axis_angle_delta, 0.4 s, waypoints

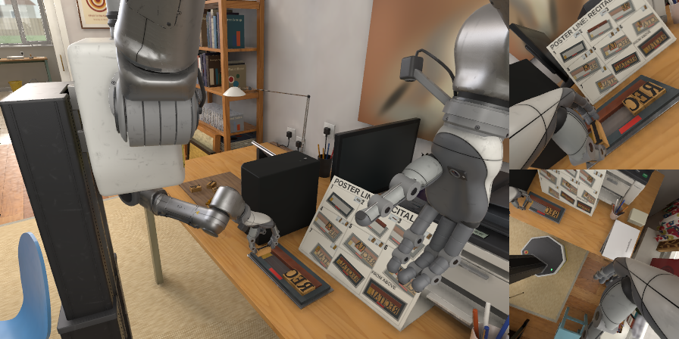R 279 -504 527, -79 1 -61, 61 0 -79, 104, tips 9 -10 133, 25 112 135, 7 113 135, -11 113 131. L 381 75 88, 6 1 -100, -99 -15 -6, 46, tips 13 -19 134, 26 -81 135, 7 -81 136, -11 -46 60. Base. Camera 30 -735 750, 34 85 -40, 93 -37 0

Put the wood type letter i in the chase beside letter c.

right position: 0.0 0.1 0.0; rotation: 0.36 -0.93 -0.04 0.3; thumb: 0.0 0.0 0.0; index: 0.0 0.0 0.0; middle: 0.0 0.0 0.0; ring: 0.0 0.0 0.0
left position: 5.0 -5.9 -1.7; rotation: -0.71 -0.60 0.37 0.4; gripper: 3.2; thumb: 0.1 -1.4 -0.2; index: -0.1 0.7 -0.1; middle: 0.0 0.5 -0.1; ring: 0.0 0.1 0.1
base: 0.0 -0.1 0.0
